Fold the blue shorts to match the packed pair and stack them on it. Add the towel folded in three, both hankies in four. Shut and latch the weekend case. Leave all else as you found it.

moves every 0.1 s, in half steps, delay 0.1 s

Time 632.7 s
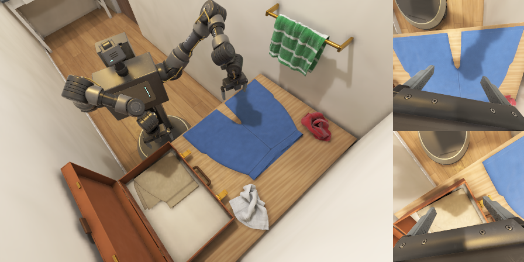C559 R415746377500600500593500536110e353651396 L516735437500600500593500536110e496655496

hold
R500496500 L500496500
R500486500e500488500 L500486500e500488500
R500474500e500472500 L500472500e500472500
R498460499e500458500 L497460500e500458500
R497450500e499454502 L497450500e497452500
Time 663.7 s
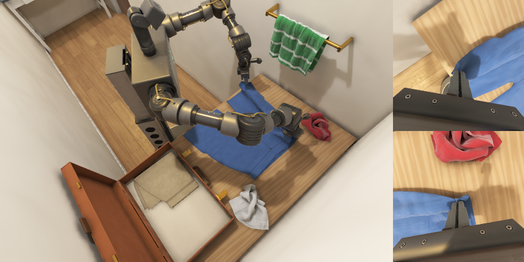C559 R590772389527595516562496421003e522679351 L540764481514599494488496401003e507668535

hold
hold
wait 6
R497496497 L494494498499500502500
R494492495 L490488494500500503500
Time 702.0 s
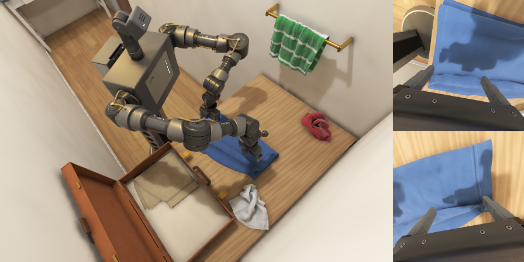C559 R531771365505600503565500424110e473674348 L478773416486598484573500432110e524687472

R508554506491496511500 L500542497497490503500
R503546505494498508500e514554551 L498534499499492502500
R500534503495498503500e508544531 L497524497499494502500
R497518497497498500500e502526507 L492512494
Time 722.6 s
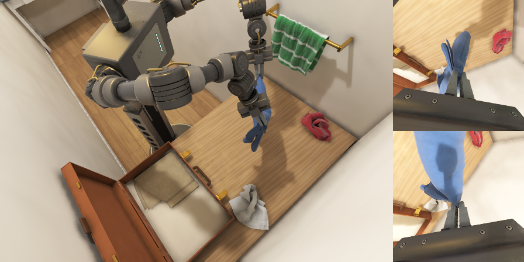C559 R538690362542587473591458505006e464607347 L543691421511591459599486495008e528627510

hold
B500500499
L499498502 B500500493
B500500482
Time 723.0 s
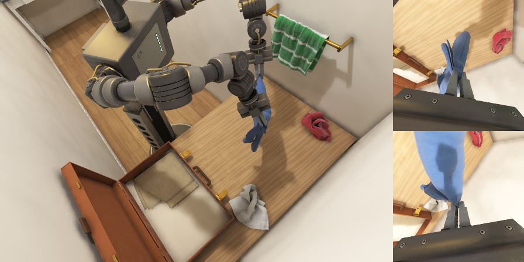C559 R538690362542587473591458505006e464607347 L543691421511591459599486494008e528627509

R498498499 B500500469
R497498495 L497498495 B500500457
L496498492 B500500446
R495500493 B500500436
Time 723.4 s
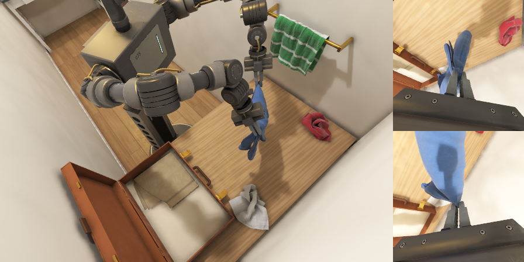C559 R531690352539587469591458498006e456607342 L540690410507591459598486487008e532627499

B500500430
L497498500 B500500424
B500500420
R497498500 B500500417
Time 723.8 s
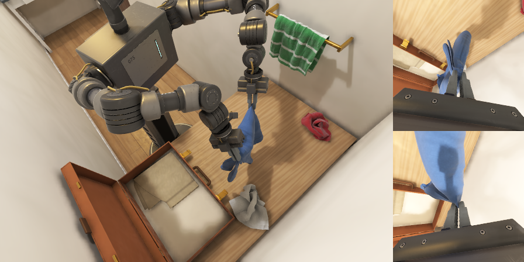C559 R505690323532587462588458478006e433607332 L527691378498591458593486466008e539627471

B500500418
B500500420
B500500425
B500500430
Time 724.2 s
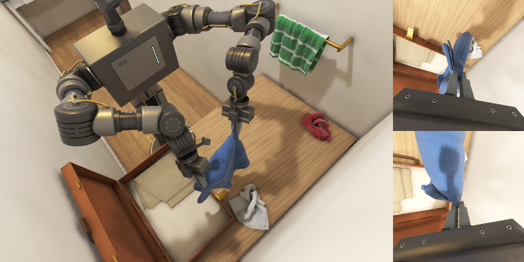C559 R472690301522587455581458459006e404607326 L506691349489591460583486445008e539627437

B500500438
B500500448
R503498503 B500500460
L503498503 B500500471
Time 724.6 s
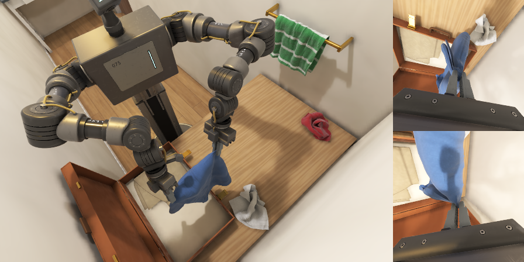C559 R447690291515587452573458447006e381607327 L489691333483591462573486433007e534627411

R505498504 L505498504 B500500483
R505498504 L506498505 B497500492
B487500491
B471500481
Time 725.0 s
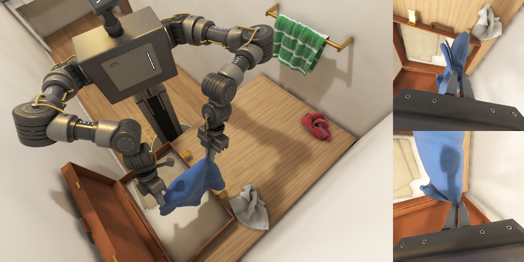C559 R438690288512587452570458442006e374607328 L482691329480591463569486429007e532627403

L494494508 B456501469
B446502461
R481488516 B441502458
L487490515 B441502460
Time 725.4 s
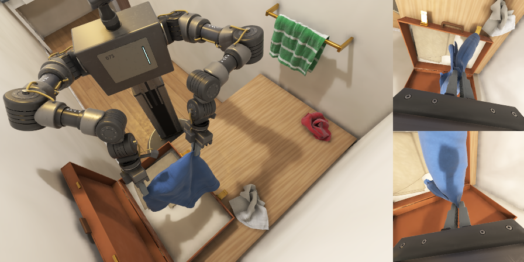C559 R417691301508587451565458436006e359606344 L464691337477591465563487423007e522627408

B448502465
B460501472
R513512485 L514512483 B476500485
R511512483 L513512482
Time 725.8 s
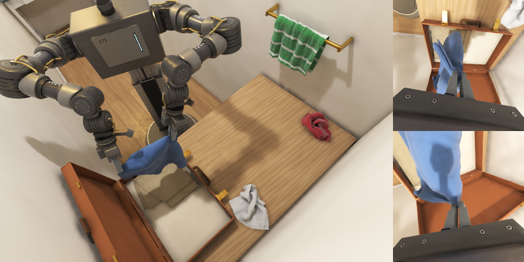C559 R394689321504586449558457431006e339607368 L444689353474591466555485418007e508627414

R506506490
hold
hold
R496494507500500500500
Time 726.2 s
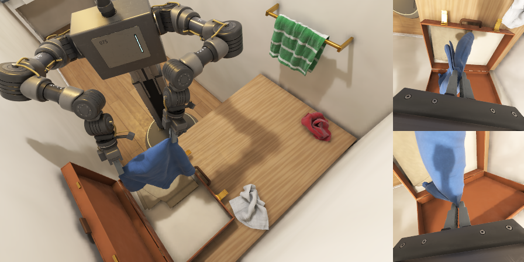C559 R394691319503587450558458430006e338607371 L445691351474591467555486418007e507627416

hold
L500498500
hold
hold
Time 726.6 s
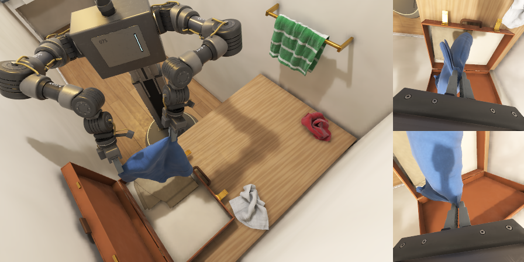C559 R394690320503587450559458430006e338607371 L445690352474591467555486418007e507627416

hold
hold
hold
hold
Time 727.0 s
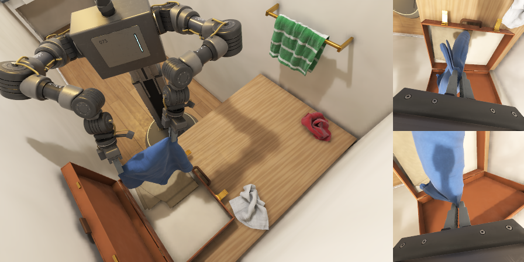C559 R394690320503587451558458430006e338607371 L445690351474591467555486418007e507627416

L500500500
hold
hold
hold
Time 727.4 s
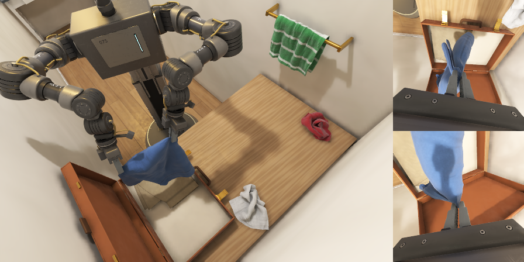C559 R394690320503587451559458430006e338607371 L445691351474591467555486418007e507627416

hold
hold
hold
hold
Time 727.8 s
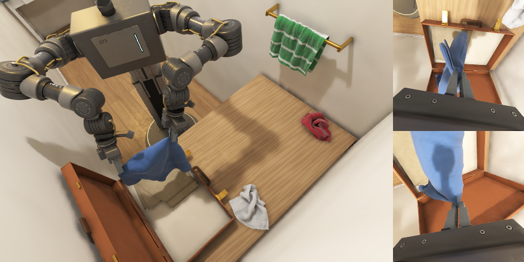C559 R394690320503587451559458430006e338607371 L445690351474591467555486418007e507627416

hold
hold
hold
hold
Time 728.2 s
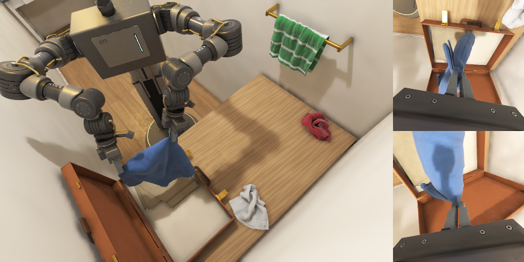C559 R394690320503587451559458430006e338607371 L445691351474591467555486418007e507627416

hold
hold
hold
hold
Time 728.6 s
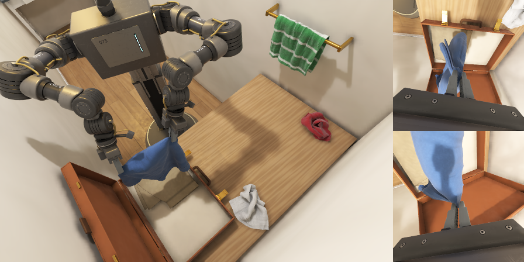C559 R394690320503587451559458430006e338607371 L445691351474591467555486418007e507627416

hold
hold
hold
hold
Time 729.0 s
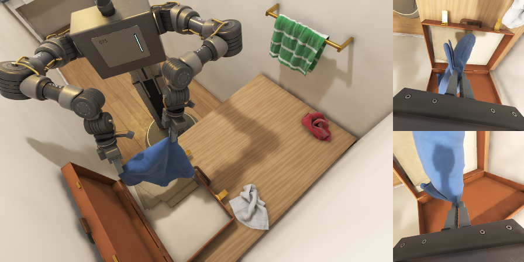C559 R394690320503587451559458430006e338607371 L445691351474591467555486418007e507627416

hold
hold
hold
R503500490498500499500 L502498494498500499500
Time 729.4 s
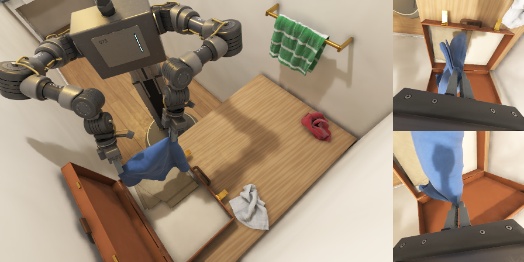C559 R394690320503587451559458430006e338607371 L445691351474591467555486418007e507627416

R507500480497500500500 L504498485495498496500
R513500464494498500500 L506500474495494493500
R519502453493496499500 L507502464492492491500
R522506443490496497500 L511504457492492488500
